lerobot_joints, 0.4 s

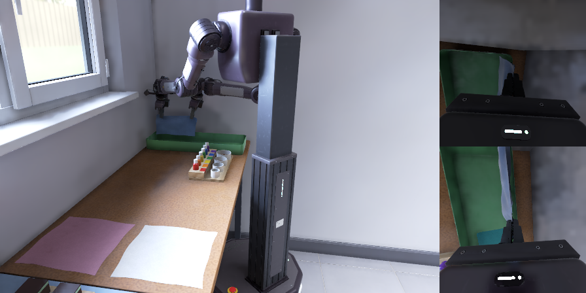R joints 20 -5 -30 78 8 -78 -23, 576 -7 165, 34 5 -94, 68 -70 21, 2. L joints 39 -5 -3 48 -8 -65 59, 710 124 165, 36 -12 -93, 65 -67 34, 2. Torso joints 894. Base. Camera -988 935 606, 76 -56 -33, -59 -81 1
{"right_j1.pos": 19.5, "right_j2.pos": -4.5, "right_j3.pos": -30.4, "right_j4.pos": 77.9, "right_j5.pos": 8.2, "right_j6.pos": -78.3, "right_j7.pos": -23.0, "right_grip.pos": 2, "left_j1.pos": 39.5, "left_j2.pos": -5.1, "left_j3.pos": -3.3, "left_j4.pos": 47.7, "left_j5.pos": -7.9, "left_j6.pos": -65.3, "left_j7.pos": 59.1, "left_grip.pos": 2, "t1.pos": 893.9, "forward.pos": 0.0, "left.pos": 0.0, "turn_left.pos": 0.0}

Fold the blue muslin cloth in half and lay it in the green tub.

{"right_j1.pos": 19.7, "right_j2.pos": -4.3, "right_j3.pos": -30.5, "right_j4.pos": 79.4, "right_j5.pos": 7.9, "right_j6.pos": -79.9, "right_j7.pos": -22.7, "right_grip.pos": 3, "left_j1.pos": 39.3, "left_j2.pos": -5.2, "left_j3.pos": -3.2, "left_j4.pos": 49.7, "left_j5.pos": -7.8, "left_j6.pos": -67.0, "left_j7.pos": 59.0, "left_grip.pos": 3, "t1.pos": 856.6, "forward.pos": -0.1, "left.pos": 0.1, "turn_left.pos": 0.0}
